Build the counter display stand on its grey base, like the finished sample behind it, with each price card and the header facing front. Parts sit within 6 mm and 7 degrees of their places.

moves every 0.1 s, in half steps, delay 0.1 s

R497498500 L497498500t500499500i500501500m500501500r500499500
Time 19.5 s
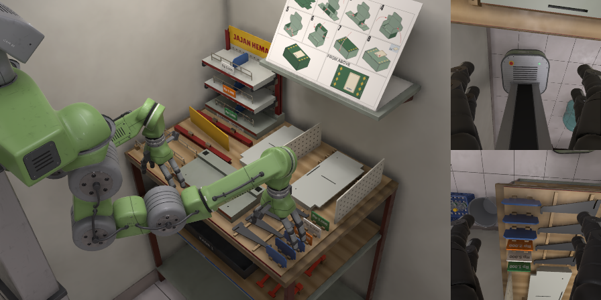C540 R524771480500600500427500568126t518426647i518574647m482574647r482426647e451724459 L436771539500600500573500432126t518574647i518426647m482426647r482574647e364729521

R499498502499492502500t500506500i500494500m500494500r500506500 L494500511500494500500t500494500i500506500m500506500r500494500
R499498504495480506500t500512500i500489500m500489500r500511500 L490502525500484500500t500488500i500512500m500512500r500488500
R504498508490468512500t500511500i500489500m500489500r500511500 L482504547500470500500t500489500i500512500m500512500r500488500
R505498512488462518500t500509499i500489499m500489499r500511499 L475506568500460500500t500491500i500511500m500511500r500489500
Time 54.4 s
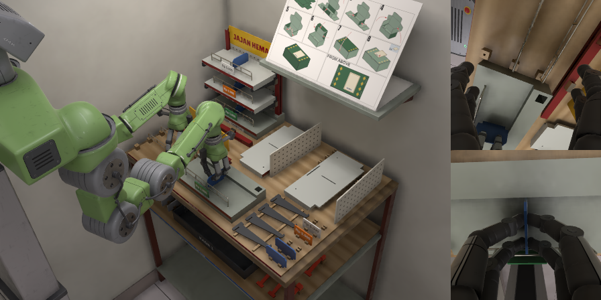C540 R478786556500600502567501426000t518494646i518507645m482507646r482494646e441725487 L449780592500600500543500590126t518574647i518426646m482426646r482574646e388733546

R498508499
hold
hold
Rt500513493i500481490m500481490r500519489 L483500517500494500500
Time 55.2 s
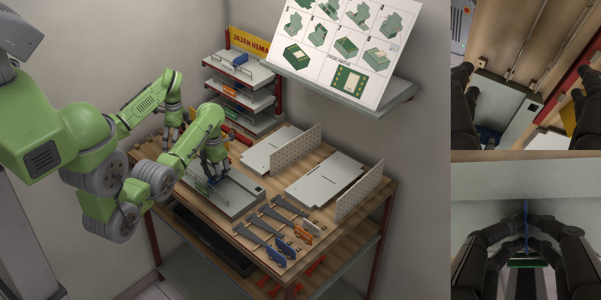C540 R478787556500600502567501426001t518492646i518509646m482509646r482492647e441725487 L442780599500600500536500593126t518574647i518426646m482426646r482574646e385733550

Rt500498500i500502500m500502500r500498500
Rt500494500i500505500m500505500r500494500 L498498499
R498496496i500506500m500505500r500494500
R498476496i500503500m500503500
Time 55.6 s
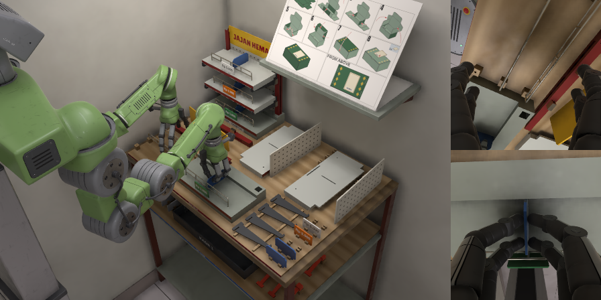C540 R478787556500600502567501426010t518487646i518513646m482513646r482488646e441725487 L440780602500600500533500594126t518574647i518426646m482426646r482574646e385733550

R498456496500502500500r500498500
R500442484500514500500i500500501
R498440467499528502500
R498448446499544502500
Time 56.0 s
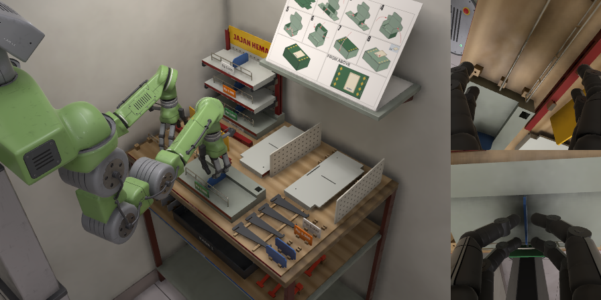C540 R478778554500600502562502422013t518486646i518514646m482514646r482486646e440722485 L440780602500600500534500594126t518574647i518426646m482426646r482574646e385733550

R496460432499554502500
R496474429497560500500e486510457
R494482435496562502500e487520466 Le503500503
R490494443496562502500e489526470 Le503498503
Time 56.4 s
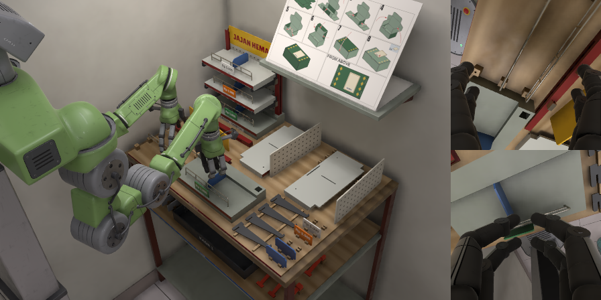C540 R477770540500600501523501403013t518486646i518514647m482514646r482486646e437724475 L440780602500600500534500594126t518574647i518426646m482426646r482574646e385733550

R486502445494562501500
R484514438494562501500
R483524432497560500500
R485532439500552500500
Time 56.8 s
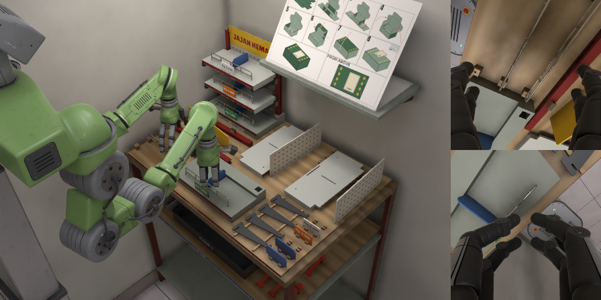C540 R474772528500600500480500402013t518486646i518514647m482514646r482486646e432729466 L440780602500600500534500594126t518574647i518426646m482426646r482574646e385733550

R489530450500540500500
R496520471499522502500
R498508490
hold
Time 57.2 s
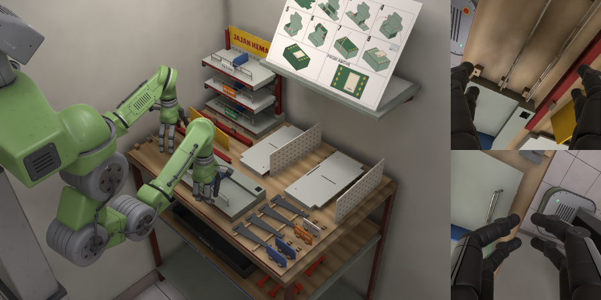C540 R473777521499600500462500408013t518486646i518514647m482514646r482486646e429733461 L440780602500600500534500594126t518574647i518426646m482426646r482574646e385733550

hold
hold
hold
hold
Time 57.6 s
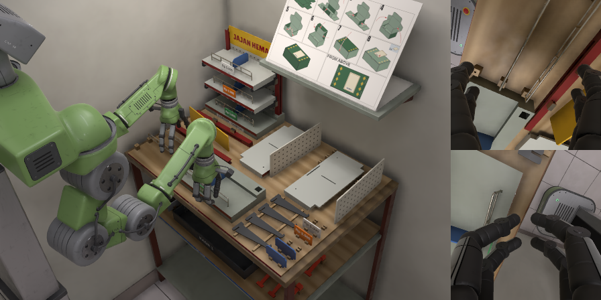C540 R473777522499600500462499408013t518486646i518514647m482514646r482486646e429733461 L440780602500600500534500594126t518574647i518426646m482426646r482574646e385733550

L498498496
L498498496
hold
hold
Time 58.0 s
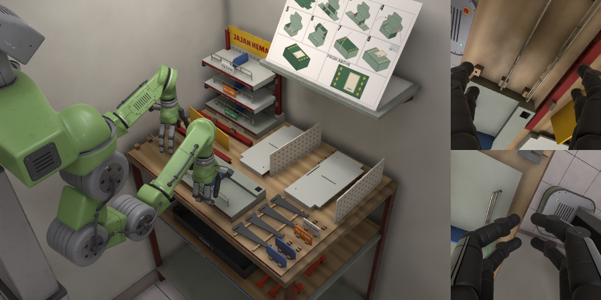C540 R473777522499600499462499408013t518486646i518514647m482514646r482486646e429733461 L440780601500600500534500594126t518574647i518426646m482426646r482574646e385733550

R498494499e500492500 L498494499e503490503
R498480499e500480500 L498480499e503478503
R498464499e500466500 L498462499e503466503
R498452496e502458501 L498450499e503458503
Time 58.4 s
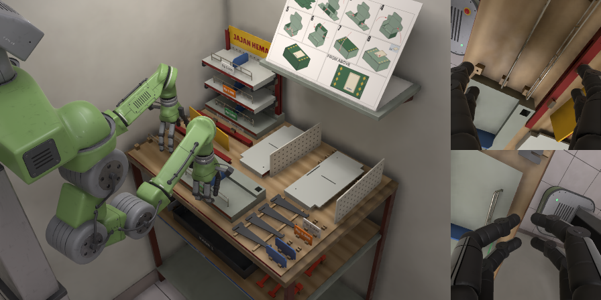C540 R473773522499600500462499408013t518486646i518514647m482514646r482486646e429729461 L440776602500600500534500594126t518574647i518426646m482426646r482574646e385730550

R498452496e502456501 L497450497e503454503
R498454499e502456501 L497452497e503454503
R498460499e502458501 L498460499e502458501
R498474499e500468500 L500474500e502466501
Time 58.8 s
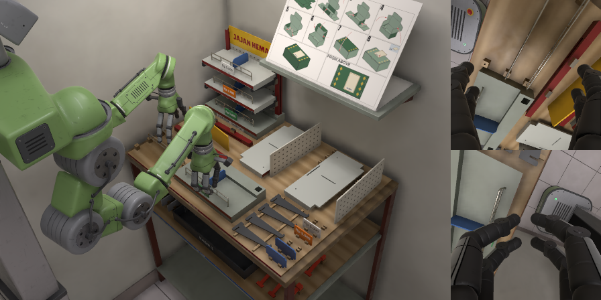C540 R473763521499600500462499408013t518486646i518514647m482514646r482486646e429720461 L440766601500600500534500594126t518574647i518426646m482426646r482574646e385720550

L498492499
hold
hold
hold
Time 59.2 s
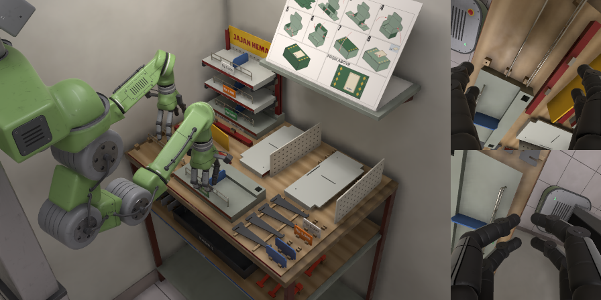C540 R473763521499600500462499408013t518486646i518514647m482514646r482486646e429718461 L440765602500600500534500594126t518574647i518426646m482426646r482574646e384718550

hold
B503499496
B511497483
B521495464
B531492447
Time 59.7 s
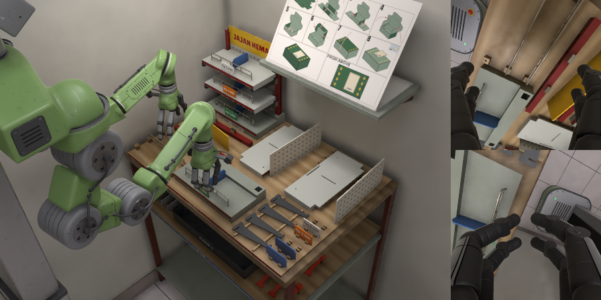C540 R476762519500600500459500409013t518486646i518514647m482514646r482486646e432718461 L445765600501600500536500593126t518574647i518426646m482426646r482574646e392718552

B538490437
B540489435
B537489438
B531491448
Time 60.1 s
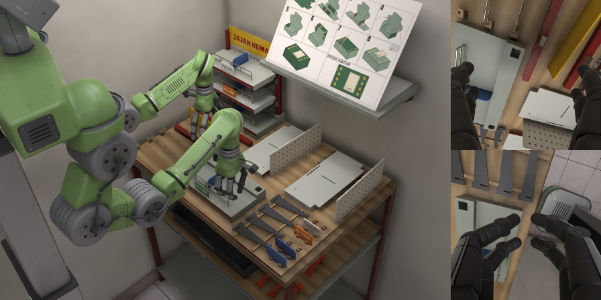C540 R499763509499600499444499417013t518486646i518514647m482514646r482486646e444718458 L483766594500600500552500585126t518574647i518426646m482426646r482574646e421718555

B521494464
B509498483
hold
hold
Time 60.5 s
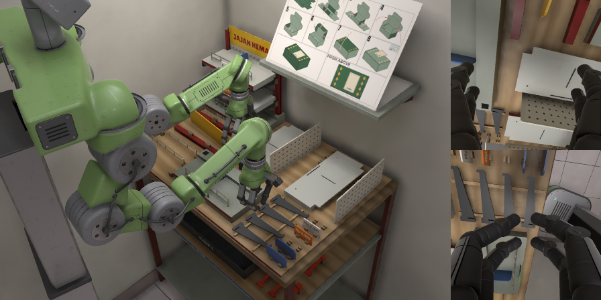C540 R508763500499600500437499423013t518486646i518514647m482514646r482486646e447718455 L500765586500600501560500580126t518574647i518426646m482426646r482574646e431719554

hold
hold
hold
R505502498500502500500
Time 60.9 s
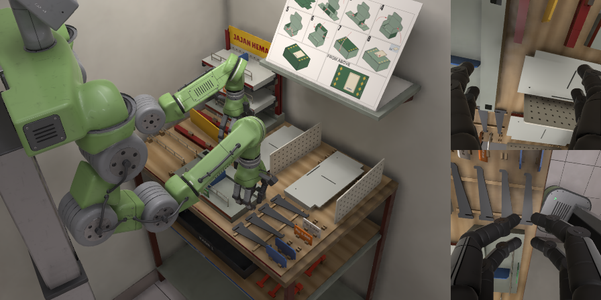C540 R507762501499600500437499423013t518486646i518514647m482514646r482486646e448718456 L499765587500600500560500580126t518574647i518426646m482426646r482574646e431718554

hold
hold
hold
hold
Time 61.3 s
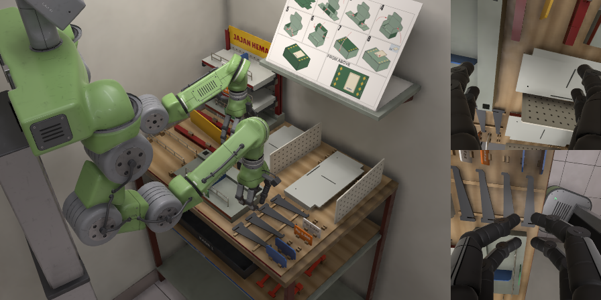C540 R508762500499600500436499423013t518486646i518514647m482514646r482486646e447718456 L500765587500600500560500580126t518574647i518426646m482426646r482574646e431718554

R504524495500502500500t500494501i500506500m500506501r500494501 L489504511500486500500
R513554490497506501500t500491501i500509500m500510501r500491501 L481508525499470497500
R518578483496510505500r500492500 L465514548500456496500
R520588478496512505500 L455516568500448494500
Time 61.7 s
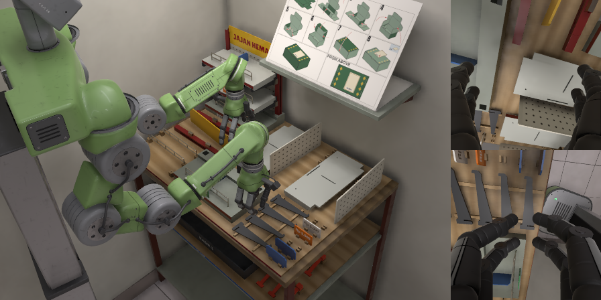C540 R510772499498600498433497426027t518478647i518521647m482522647r482479647e449722456 L496767592502600500544499590126t518574647i518426646m482426646r482574646e428721556

R512588470500512500500 L453516576501444492500
R505580467503508493500r500499500 L458514576500444489500
R499566476506504492500 L464510572501444487500
R497552486 L465510568503444488500
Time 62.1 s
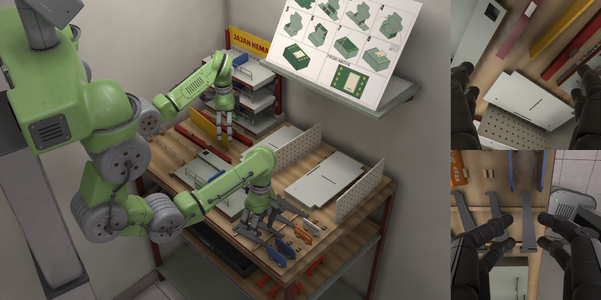C540 R512787494499600499429498430030t518477647i518523647m482524647r482477647e446730453 L488770606507600501510498599126t518574647i518426646m482426646r482574646e422725561

R500530494 L467516569501444487500
L469522574499444487500
L481528583498442488500
L496534589499444491500
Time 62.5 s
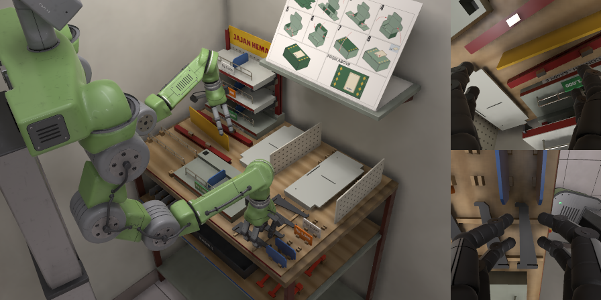C540 R512793493500600500429500430030t518477647i518523647m482524647r482477647e446731453 L482775624515599506464500593126t518574647i518426646m482426646r482574646e419728566

L512542587502444494500
L523550576503448497500
L521554550504462500500
L514550523503476499500
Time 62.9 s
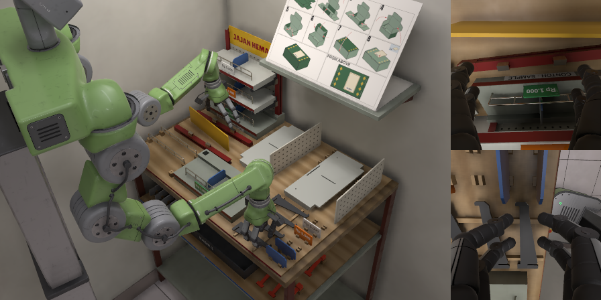C540 R512793493500600500429500430030t518477647i518523647m482524647r482477647e446731453 L485784639515598511436501577126t518574647i518426646m482426646r482574646e425723575

L505532504
L501510498
L499498497503500499500
hold
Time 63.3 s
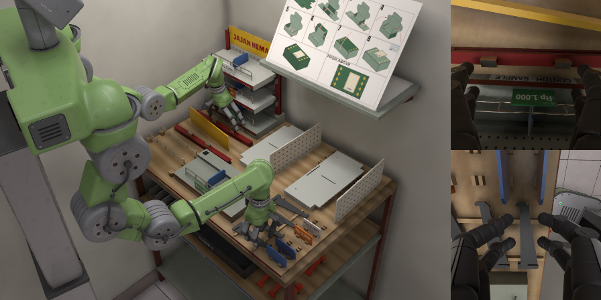C540 R512793493500600500429500430030t518477647i518523647m482524647r482477647e445731453 L486789641514598513431501572126t518574647i518426646m482426646r482574646e425723575

L499498497
hold
hold
L501498498
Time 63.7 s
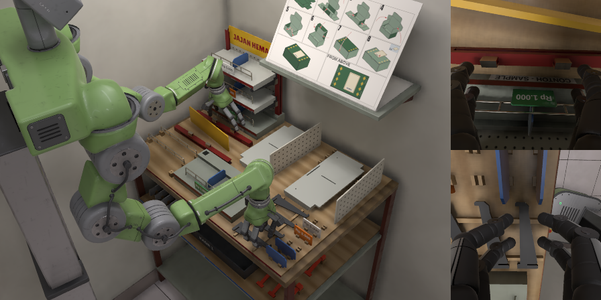C540 R512793493500600500429500430030t518477647i518523647m482524647r482477647e446731453 L486789641514598513431500572126t518574647i518426646m482426646r482574646e425723575

hold
hold
hold
L500504500
L502510501499500502500
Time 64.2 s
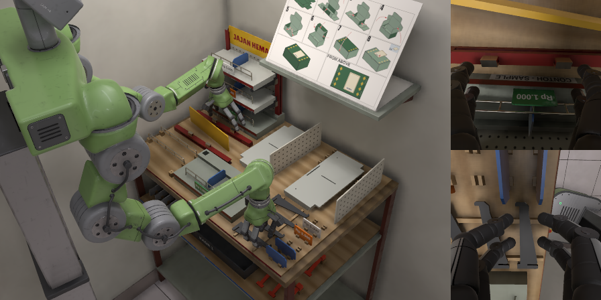C540 R512793493500600500429500430030t518477647i518523647m482524647r482477647e446731453 L487790641514598513431500572126t518574647i518426646m482426646r482574646e426723576

L502518501
L501522498
L497518497
hold
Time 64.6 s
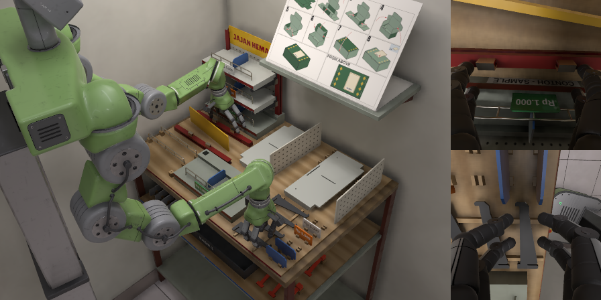C540 R512793493500600500429500430030t518477647i518523647m482524647r482477647e446731453 L487794641513598513431500572126t518574647i518426646m482426646r482574646e427722576

L498498499
hold
hold
Lt500495500i500506500m500506500r500495500
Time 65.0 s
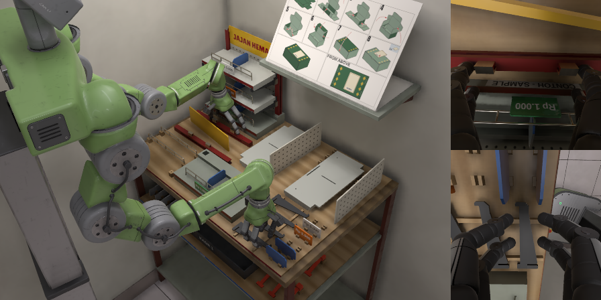C540 R512793493500600500429500430030t518477647i518523647m482524647r482477647e446731453 L487794641513598513431500572126t518572647i518429646m482429647r482571647e427722577

hold
Lt500495500i500506500m500505500r500495500
Lt500496500i500506500m500505500r500495500
Lt500499500i500501500r500495500
Lt500490503i500518504m500516503r500484503
Lt500477504i500536504m500533503r500468503
Lt500467504i500549501m500544500r500457500
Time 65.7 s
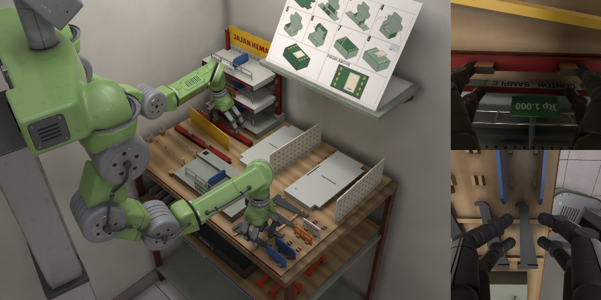C540 R512793493500600500429500430030t518477647i518523647m482524647r482477647e446731453 L487794641513598513431500572120t518569647i518433646m482441648r482559648e427722577

L499494497t500469504i500546501m500527500r500469499
L499484497t500473502i500540501m500500499r500488498
L499478497t500480502i500529502m500490500r500511500
Lt500485502i500522502m500484500r500521501
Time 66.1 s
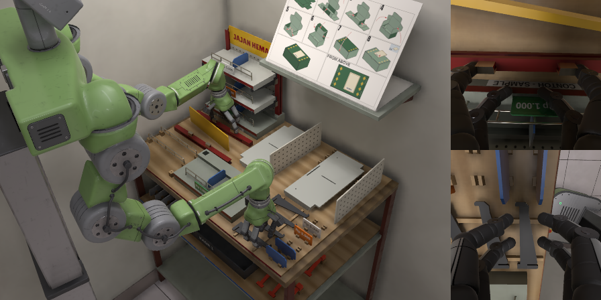C540 R512793493500600500429500430030t518477647i518523647m482524647r482477647e446731453 L487792641513598513431500572119t518568646i518433646m482466649r482527648e426722576

L499492497t500488502i500518502m500485500r500523501
Lt500491502i500515503m500485500r500519500
Lt500493502i500513503m500487499r500514499
Lt500494501i500511502m500490498r500510498
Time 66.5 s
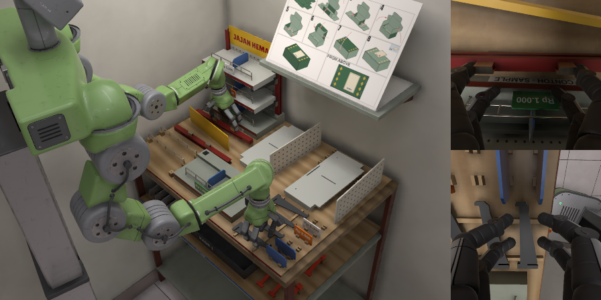C540 R512793493500600500429500430030t518477647i518523647m482524647r482477647e445731453 L487791641513598513431500572120t518568646i518432646m482449649r482552649e426722576

L498492495503502499500t500495501i500509501m500492498r500508498
L501468483511508500500t500495501i500508502m500494499r500506499
L502440464522518500500i500507501m500495499r500505499
R497498497 L509430430535526499500t500496501i500503501m500496500
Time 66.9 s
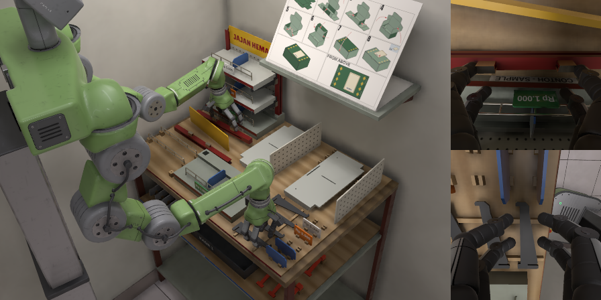C540 R512793493500600500429500430030t518477647i518523647m482524647r482477647e446731453 L488787639514597518433496575111t518565647i518438647m482442647r482559648e424726571

L514436402544532499500t500499500i500497500m500495500r500504499
L523442386546534498500t500501500m500496500
L530446385546532498500t500501500
L537450385548530498500
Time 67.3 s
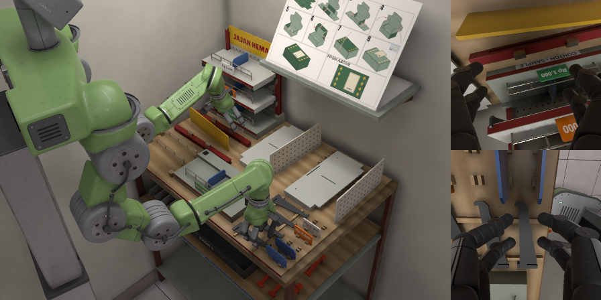C540 R512793493500600500429500430030t518477647i518523647m482524647r482477647e446731453 L493772618524586545453470583112t518564647i518436647m482436647r482563647e414737550

L540452387551530497500
L541454389553530498500
L540458393555530497500
L535460395555532497500
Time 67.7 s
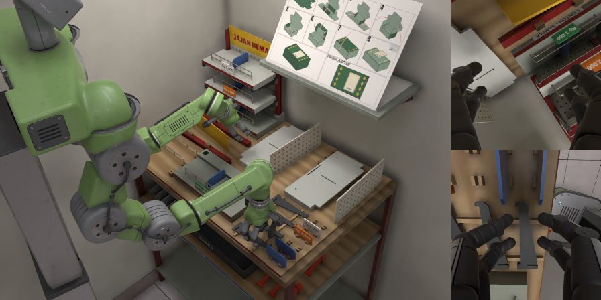C540 R512793493500600500429500430030t518477647i518523647m482524647r482477647e446731453 L501762596536565567469440574112t518564647i518436647m482436647r482564647e406741537

L528462395555532499500
L523464393556532500500
L520466389556532500500
L513468384554532501500
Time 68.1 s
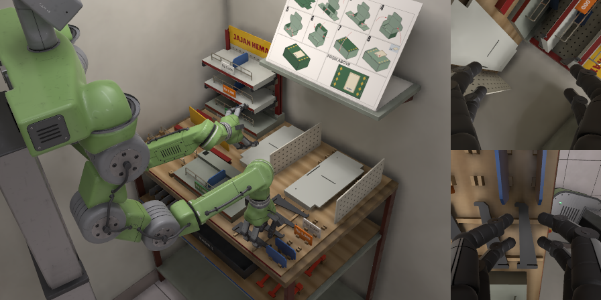C540 R512793493500600500429500430030t518477647i518523647m482524647r482477647e446731453 L506755577550539577482418554112t518564647i518436647m482436647r482564647e398744532

L508472380553532502500
L505476377550532504500
L505484377546534504500
L505496388542538504500
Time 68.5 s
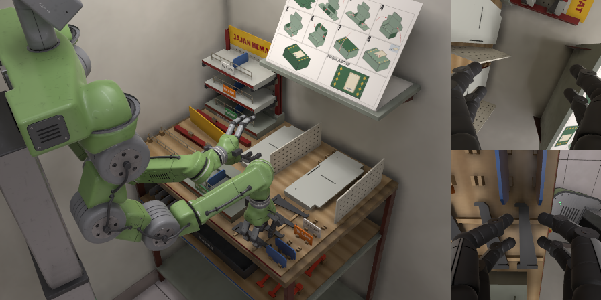C540 R512793493500600500429500430030t518477647i518523647m482524647r482477647e446731453 L509748553567513573492403524112t518564647i518436647m482436647r482564647e393745530

L506512403539540505500
L502532434531532504500
L500542463521522502500
L500532485511512500500
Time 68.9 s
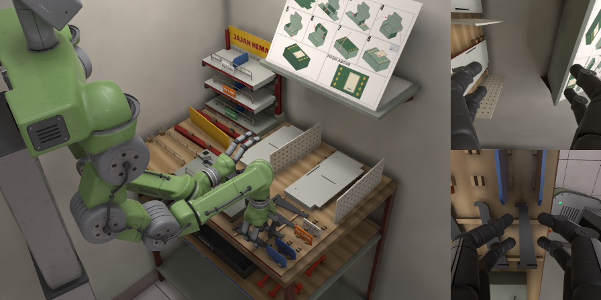C540 R512793493500600500429500430030t518477647i518523647m482524647r482477647e446731453 L510752535583499556498400500112t518564647i518436647m482436647r482564647e389746531

hold
hold
hold
hold
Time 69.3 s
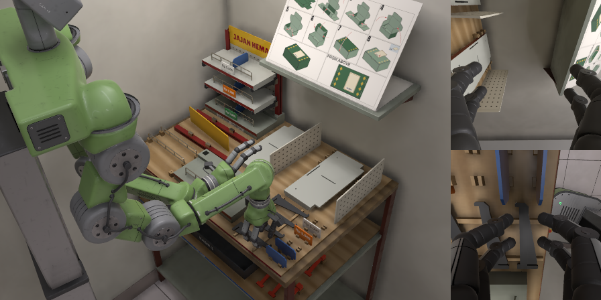C540 R512793493500600500429500430030t518477647i518523647m482524647r482477647e446731453 L511754534584498554498400499112t518564647i518436647m482436647r482564647e388746531

hold
hold
L497498503
hold
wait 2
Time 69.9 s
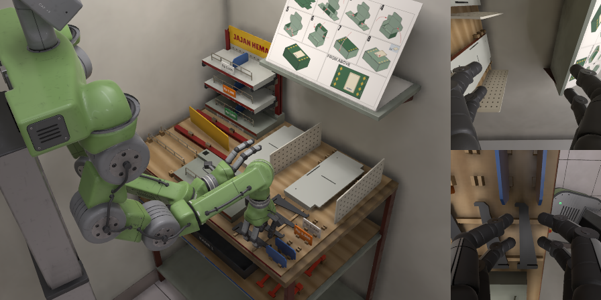C540 R512793493500600500429500430030t518477647i518523647m482524647r482477647e446731453 L511754534584498554498400499112t518564647i518436647m482436647r482564647e388746531

L492504518491494501500t500505500i500495500m500494500r500506500
L488510540480486501500t500509500i500490500m500490500r500510500
L481516572472480499500r500509500
L478520595468478500500t500505500
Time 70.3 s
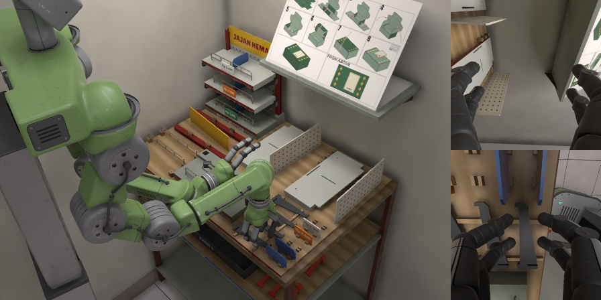C540 R512793493500600500429500430030t518477647i518523647m482524647r482477647e446731453 L509756540580503559498400507126t518571647i518428647m482428647r482571647e387746532

L475524609462474502500m500499500
L472524610458470502500
L474522604454468502500
L477520597452466502500
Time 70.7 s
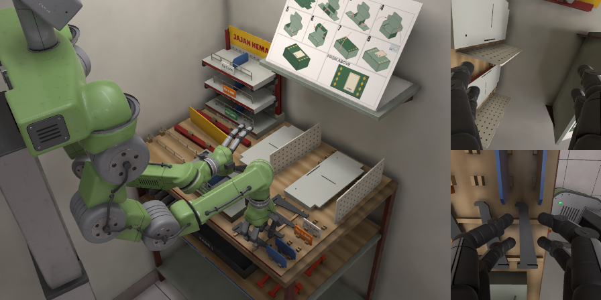C540 R512793493500600500429500430030t518477647i518523647m482524647r482477647e446731453 L504761562568522570495406534126t518574647i518426647m482426647r482574647e386745532

L480516589452464502500
L480516585452466502500
L482516581452466502500
L482516579452466502500
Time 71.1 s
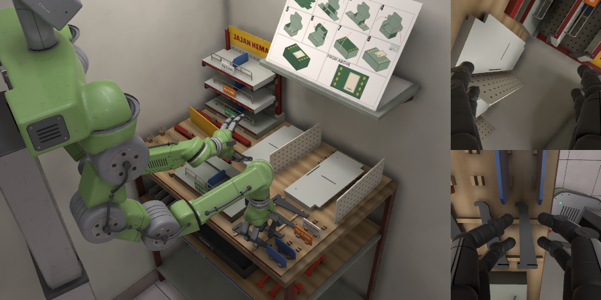C540 R512793493500600500429500430030t518477647i518523647m482524647r482477647e446731453 L500766581550548572485423562126t518574647i518426647m482426647r482574647e392744533

L482514581452466502500
L482514581450466501500
L480516585449466503500
L479516587451466504500
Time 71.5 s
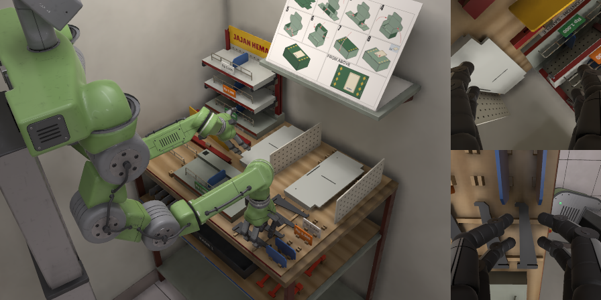C540 R512793493500600500429500430030t518477647i518523647m482524647r482477647e446731453 L496770598534572561468448579126t518574647i518426647m482426647r482574647e404741539

L478518595452466502500
L477520603454466502500
L474524610456468501500
L473526612458472502500
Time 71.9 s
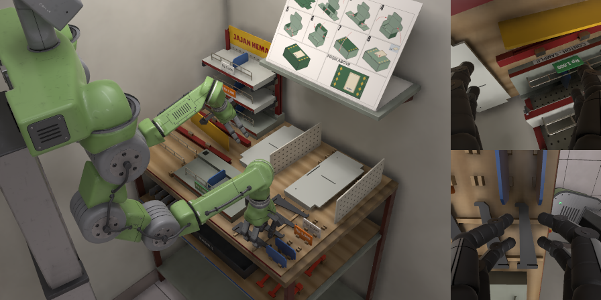C540 R512793493500600500429500430030t518477647i518523647m482524647r482477647e446731453 L491776621519591536446479582126t518574647i518426647m482426647r482574647e417734554

L473536608462476502500
L475542598470478500500
L481548568478482500500
L489546537485488500500
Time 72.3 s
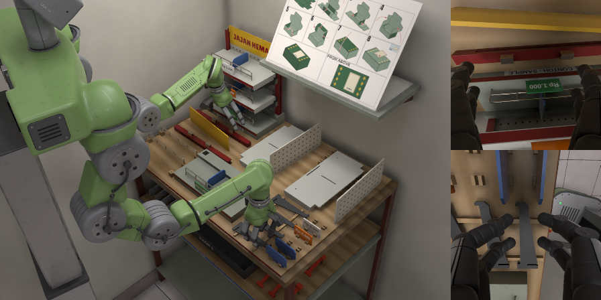C540 R512793493500600500429500430030t518477647i518523647m482524647r482477647e445731453 L486784639515597517435496576126t518574647i518426647m482426647r482574647e424724573

L496530509
L498510499
hold
hold
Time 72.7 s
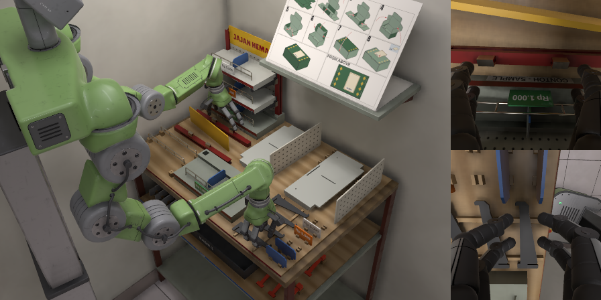C540 R512793493500600500429500430030t518477647i518523647m482524647r482477647e445731453 L485789642514598513432500573126t518574647i518426647m482426647r482574647e425722576

hold
hold
L499500497
L500498496
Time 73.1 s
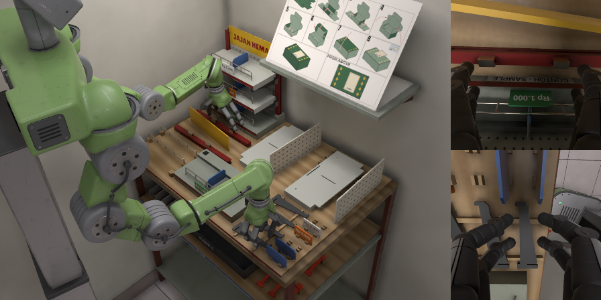C540 R512793493500600500429500430030t518477647i518523647m482524647r482477647e445731453 L485790642514598513432500573126t518574647i518426647m482426647r482574647e425723576

L500498496
hold
hold
L501500498
L503506499
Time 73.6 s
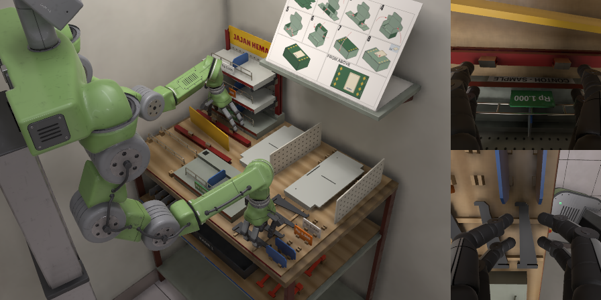C540 R512793493500600500429500430030t518477647i518523647m482524647r482477647e445731453 L486790641514598513432500573126t518574647i518426647m482426647r482574647e425723576

L503516499
L501524498
L499518497
L497506497
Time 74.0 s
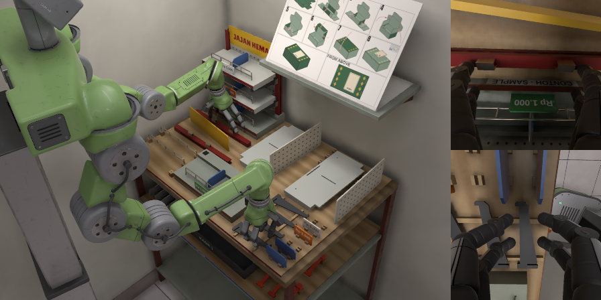C540 R512793493500600500429500430030t518477647i518523647m482524647r482477647e445731453 L486794641514598513432500573126t518574647i518426647m482426647r482574647e426722576

hold
hold
Lt500497500i500503500m500503500r500497500
Lt500495500i500505500m500505500r500495500
